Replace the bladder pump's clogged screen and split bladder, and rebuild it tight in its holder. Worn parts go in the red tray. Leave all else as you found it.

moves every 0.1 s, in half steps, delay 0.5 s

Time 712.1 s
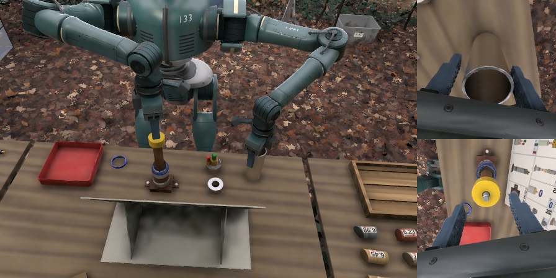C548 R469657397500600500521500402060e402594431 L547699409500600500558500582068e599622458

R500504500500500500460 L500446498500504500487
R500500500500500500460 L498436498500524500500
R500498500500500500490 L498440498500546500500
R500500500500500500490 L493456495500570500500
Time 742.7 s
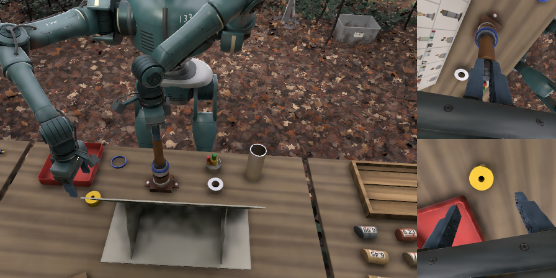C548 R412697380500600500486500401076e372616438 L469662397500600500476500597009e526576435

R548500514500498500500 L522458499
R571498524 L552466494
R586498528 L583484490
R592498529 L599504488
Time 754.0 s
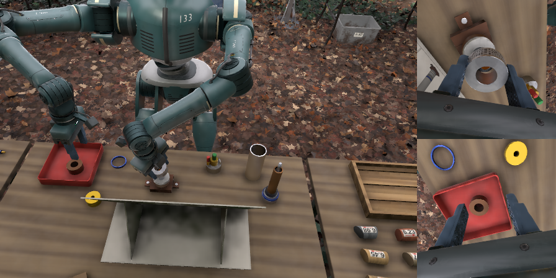C548 R410683400500600500486500401054e357612452 L469700397517596523556472578050e523624417

L498508498
L498506498
hold
L500500500
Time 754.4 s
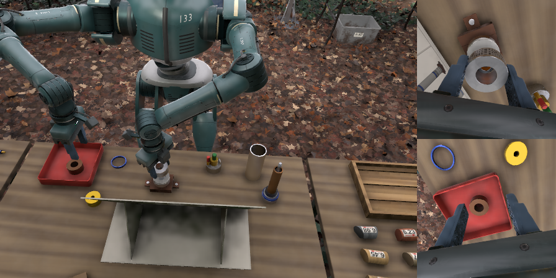C548 R410683400500600500486500401054e357612452 L470701397504600505559494581050e532621417

hold
L500502500
L500514500
L500528500
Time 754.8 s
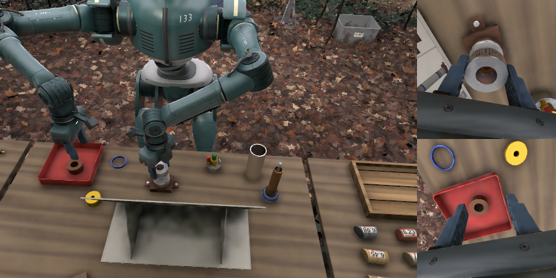C548 R410683400500600500486500401054e357612452 L469703397500600500559500581050e536620417

L500532500
L500526500500500500518
L500514500
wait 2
L500496500
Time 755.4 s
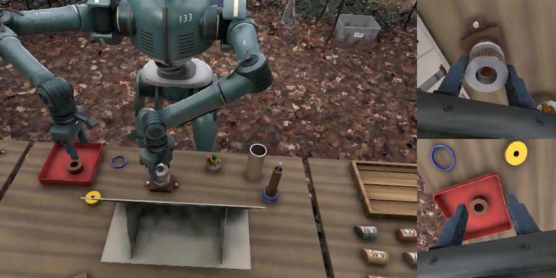C548 R410683400500600500486500401054e357612452 L469706397500600500559500581050e536622417

L500474500
L502448500500500500487
L510424499
L526416497
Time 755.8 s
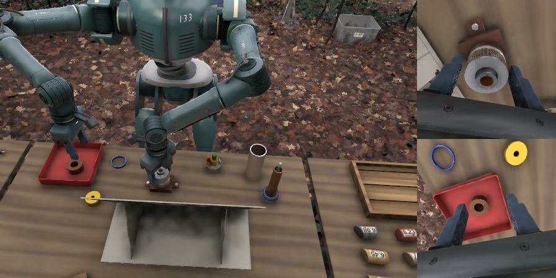C548 R410683400500600500486500401054e357612452 L469709397500600500559500581063e535624417

L555432491
L583454488e577464521
L599466488
L601470488
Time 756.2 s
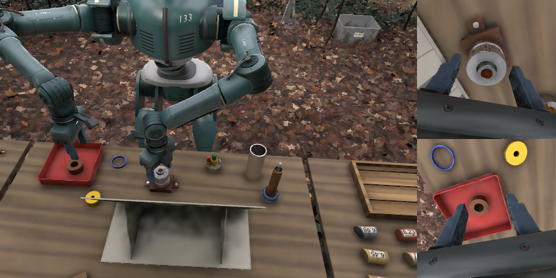C548 R410683400500600500486500401054e357612452 L469704397499600500559501581068e536621417

L601474488
L601476488
L601474486
L601474486
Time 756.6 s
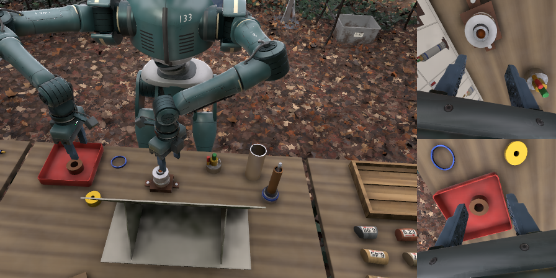C548 R410683400500600500486500401054e357612452 L478690396500600499559501581055e548612420

L599474488
L601472488
L601472486e550496546
L601474486e544496545
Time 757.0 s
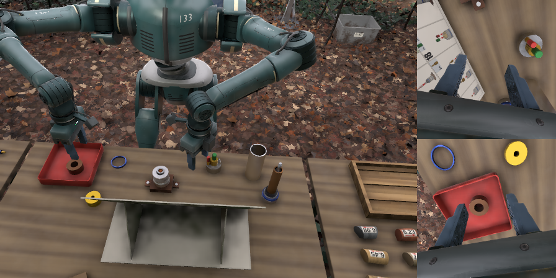C548 R410683400500600500486500401054e357612452 L502683393499600500559501581055e567609428

L599474486
L595474489
L585476490
L573482491
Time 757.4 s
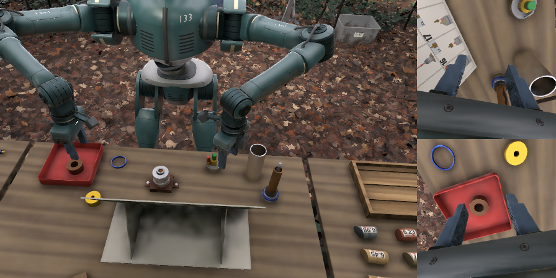C548 R410683400500600500486500401054e357612452 L524677390499600500559501581055e581609438

L553486492
L536490494
L518494496
hold
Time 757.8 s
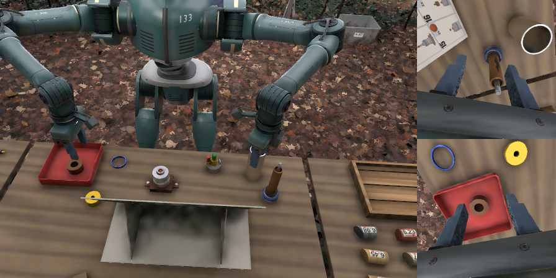C548 R410683400500600500486500401054e357612452 L546672387499600499559501581055e590609447

hold
hold
L500522504502498500468
L503544506
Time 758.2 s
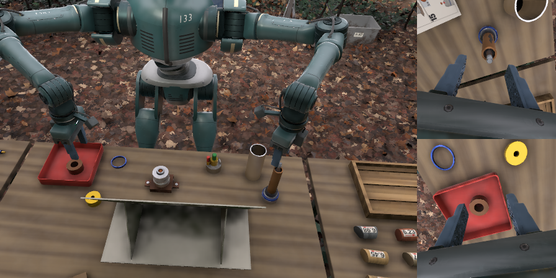C548 R410683400500600500486500401054e357612452 L558668385499600500559501581055e594610452

L503556506
L500554502
L498542502e497504494
L500528500500500498500e498500496
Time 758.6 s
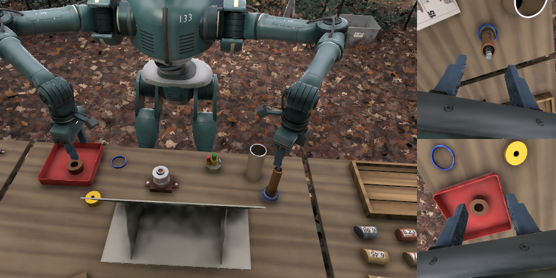C548 R410683400500600500486500401054e357612452 L559668385500600499559501581055e594610452

L500512500
L500504500
hold
L500500500500500500477
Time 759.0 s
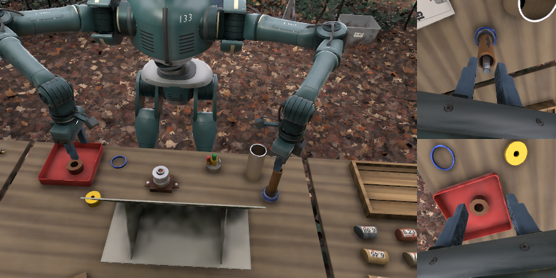C548 R410683400500600500486500401054e357612452 L559680386500600501558500581023e594614451

hold
hold
hold
hold
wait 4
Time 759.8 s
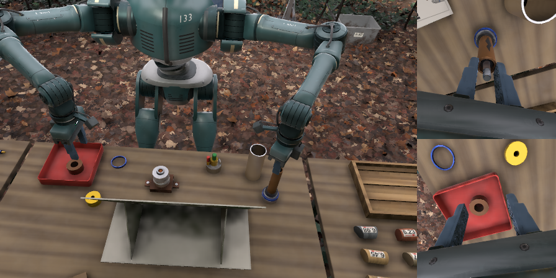C548 R410683400500600500486500401054e357612452 L559682386501600500558499581023e594614451

hold
hold
L496482500502498500500
L488464501502496500500
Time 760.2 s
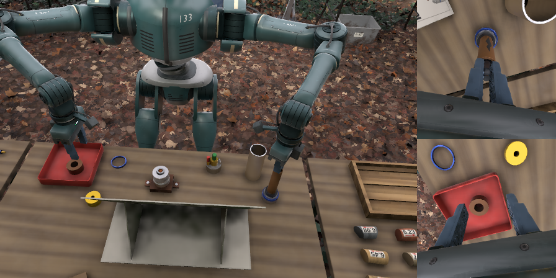C548 R410683400500600500486500401054e357612452 L559682386500600500558500581009e594614451

L457450497500492500500
L425446499498488500500
L401452500498484500500
L394464503498484500500e457470459
L388470503500484500500e448472454
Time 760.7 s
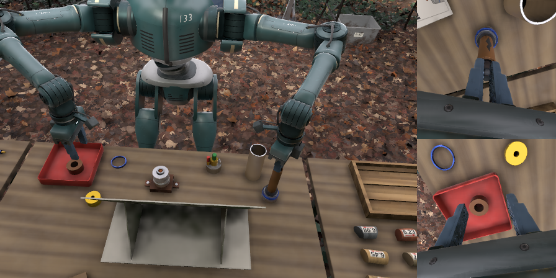C548 R410683400500600500486500401054e357612452 L559681386500600501557499582009e594614451

L387474501500484500500e440470453
L387476501500484500500
L389476501498484500500
L390478503498486500500
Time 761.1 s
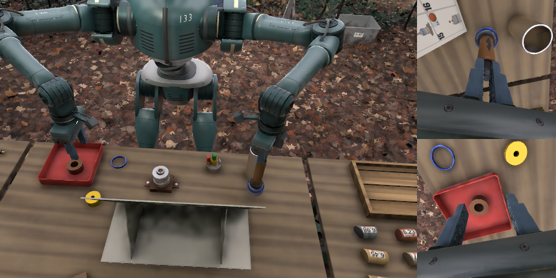C548 R410683400500600500486500401054e357612452 L542671386500600501549499587009e589609446

L390480503500486500500
L387478501500484500500
L390478503498484500500
L402480502498484500500
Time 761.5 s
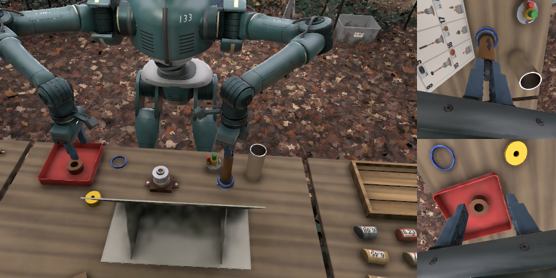C548 R410683400500600500486500401054e357612452 L521667387500600501540499592009e577603436

L418482502500484500500
L438486501500484500500
L458488501498486500500
L480492500498492500500
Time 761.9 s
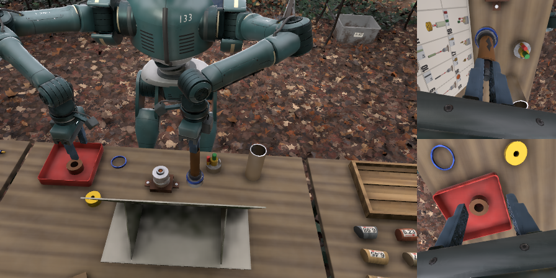C548 R410683400500600500486500401054e357612452 L494663388500600501528499596009e560600427

hold
hold
hold
hold
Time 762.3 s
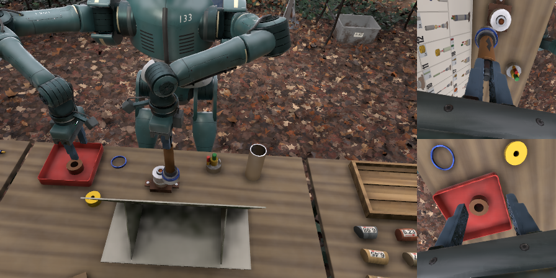C548 R410683400500600500486500401054e357612452 L477660388500600501516500599009e544598423

L490496513e492490503
L479496529500500498500e486486504
L470496538e482488502
L470498538e484492502
L479506529e490498499
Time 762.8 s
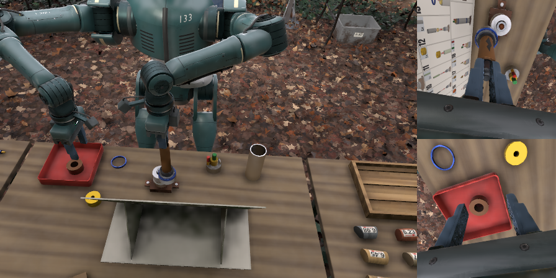C548 R410683400500600500486500401054e357612452 L476660388500600500514500599009e542598423

L490512515e494502499
L497512506e498504498
L500508502502508500500e500504498
L500502500502544500500
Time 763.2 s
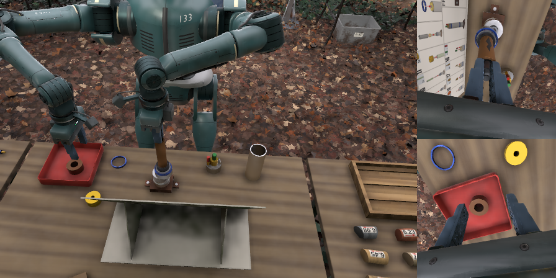C548 R410683400500600500486500401054e357612452 L471660394501600500514500599009e540596424

R500500500 L500498500500584500500
L502498500500604500500
L502498500500606502500
L502500500500606502500
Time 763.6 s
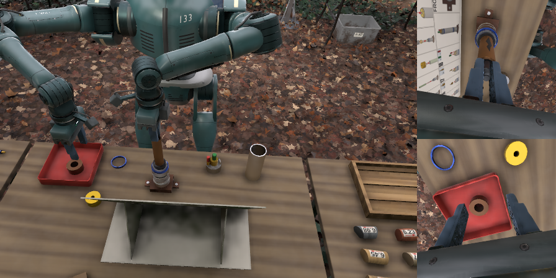C548 R410683400500600500486500401054e357612452 L469663397501600500515500599009e538596423

L500500500500600500500
L498500500498564500500
L500500500498524500500
hold
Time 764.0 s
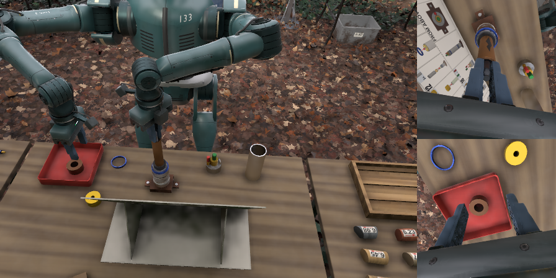C548 R410683400500600500486500401054e357612452 L469664397501600500562499579009e539599422

L500500498
L500500498500508500500
L498500498500544500500
L498500500500584500500
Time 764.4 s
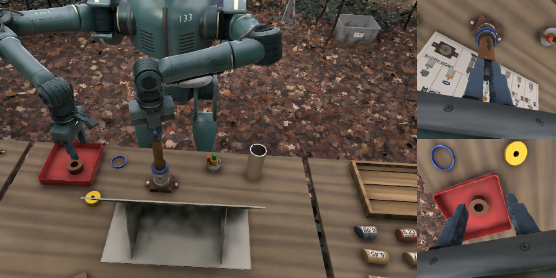C548 R410683400500600500486500401054e357612452 L469664397500600500597500523009e540603421

L500500500500604500500
L500500500500608500500e504512498
L500500500500608502500
L500500500500608502500
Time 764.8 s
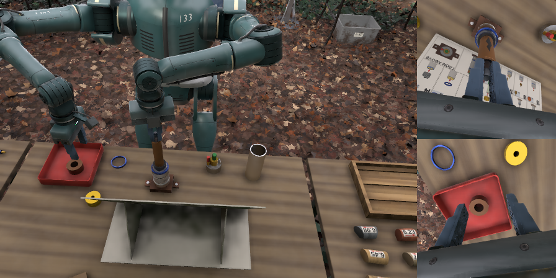C548 R410683400500600500486500401054e357612452 L469664397500600500599500517009e540603421

L500500498500608500500
L500500498500608500500
L500500498500608500500e500508498
L500500500500608502500
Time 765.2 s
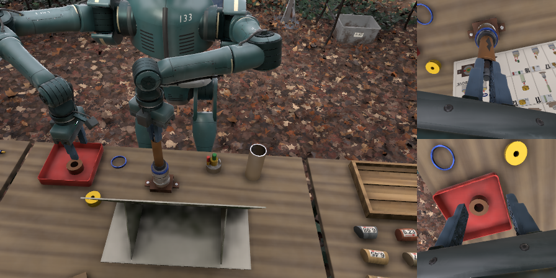C548 R410683400500600500486500401054e357612452 L469664397501600500583499444009e540606420

L500500500500608502500
L498500500500608500500
L498500500500608500500
L498500500502610500500
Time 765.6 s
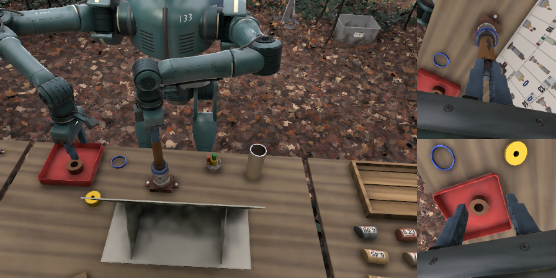C548 R410683400500600500486500401054e357612452 L469664397501600500518500402009e541609419

L500500500502610502500
L500500500502608502500e502506500
L500500500502608500500
L498500500502608500500
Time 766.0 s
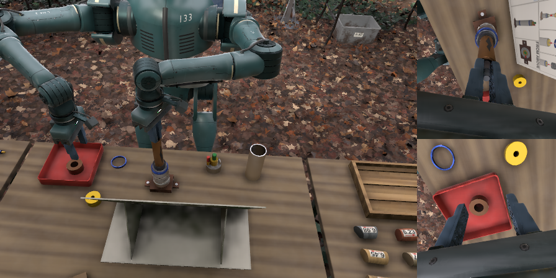C548 R410683400500600500486500401054e357612452 L469664397501600499442500419009e541612419

L500500500502608500500
L500500500502608500500
L500500500502608500500
L500500500500602500500
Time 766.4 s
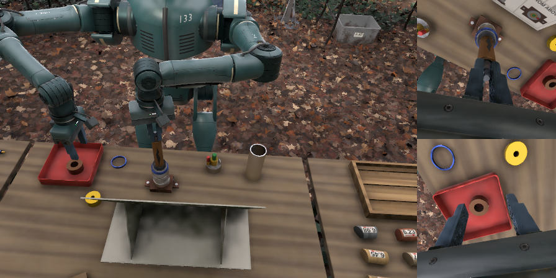C548 R410683400500600500486500401054e357612452 L469664397500600499401500486009e541614419

L500500500500564500500
hold
L500500500500504500500
hold
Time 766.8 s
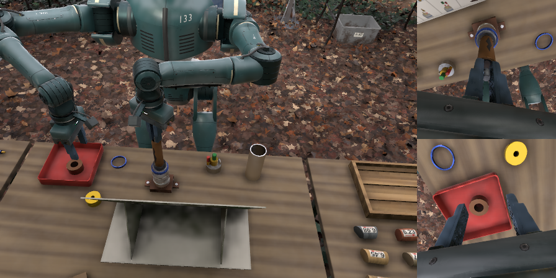C548 R410683400500600500486500401054e357612452 L469664397500600499421501562009e541616418

hold
L500504500500500500514
hold
hold
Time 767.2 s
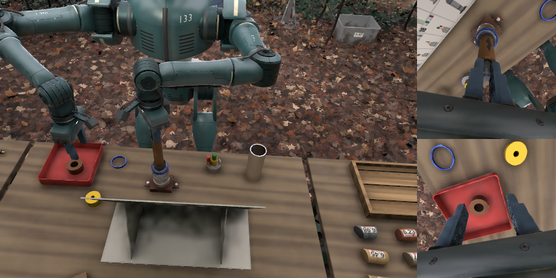C548 R410683400500600500486500401054e357612452 L469664397500600499450501587009e541617418

hold
L500500500500492500500
L500500500500454500500e498492500
L500500500500412500500
